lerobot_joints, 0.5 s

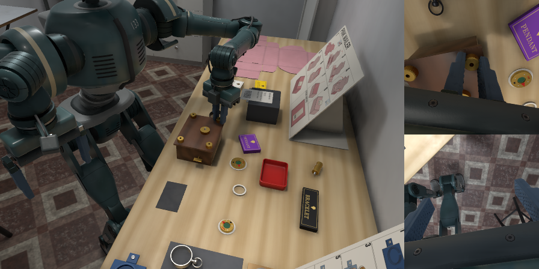R joints -10 115 22 121 -64 86 -142, 341 -339 219, 0 0 -100, 0 -100 0, 110. L joints 78 48 -80 125 -96 95 163, 363 164 83, 0 0 -100, 100 -3 0, 18. Torso joints 331. Base. Camera 804 -472 646, -48 60 -63, 77 64 2
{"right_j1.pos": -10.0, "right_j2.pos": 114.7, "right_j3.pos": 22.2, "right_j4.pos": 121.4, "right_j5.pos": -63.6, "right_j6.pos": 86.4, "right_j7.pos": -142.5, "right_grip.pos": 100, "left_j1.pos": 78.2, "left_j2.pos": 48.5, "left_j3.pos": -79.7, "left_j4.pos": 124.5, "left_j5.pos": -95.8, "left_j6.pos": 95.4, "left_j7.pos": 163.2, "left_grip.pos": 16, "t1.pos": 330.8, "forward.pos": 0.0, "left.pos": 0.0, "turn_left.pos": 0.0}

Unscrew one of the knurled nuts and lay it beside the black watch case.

{"right_j1.pos": -10.2, "right_j2.pos": 114.5, "right_j3.pos": 21.9, "right_j4.pos": 121.7, "right_j5.pos": -64.0, "right_j6.pos": 86.0, "right_j7.pos": -142.4, "right_grip.pos": 100, "left_j1.pos": 78.3, "left_j2.pos": 48.5, "left_j3.pos": -80.5, "left_j4.pos": 124.5, "left_j5.pos": -96.1, "left_j6.pos": 94.8, "left_j7.pos": 159.1, "left_grip.pos": 25, "t1.pos": 334.0, "forward.pos": -0.1, "left.pos": 0.0, "turn_left.pos": 0.0}
